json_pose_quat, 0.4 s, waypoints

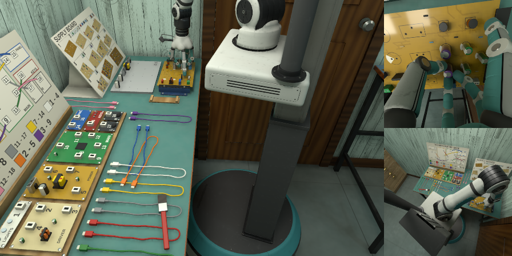R 420 -287 834, 1 0 -100, -71 -71 0, 17, tips 0 -16 145, 90 -29 145, 10 14 145, -10 14 145, -90 -29 145. Base. Camera -31 914 1461, 24 -74 -62, -95 -32 1
{"arm": {"position": [0.420, -0.287, 0.834], "rotation": [0.000, -0.924, 0.381, -0.004], "gripper": 0.017, "thumb": [0.000, -0.016, 0.145], "index": [0.090, -0.029, 0.145], "middle": [0.010, 0.014, 0.145], "ring": [-0.010, 0.014, 0.145], "little": [-0.090, -0.029, 0.145]}, "base": [0.000, 0.000, 0.000]}

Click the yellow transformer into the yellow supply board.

{"arm": {"position": [0.420, -0.287, 0.856], "gripper": 0.019, "thumb": [0.000, -0.018, 0.146], "index": [0.108, -0.035, 0.133], "middle": [0.010, 0.014, 0.146], "ring": [-0.011, 0.014, 0.146], "little": [-0.107, -0.035, 0.134]}}
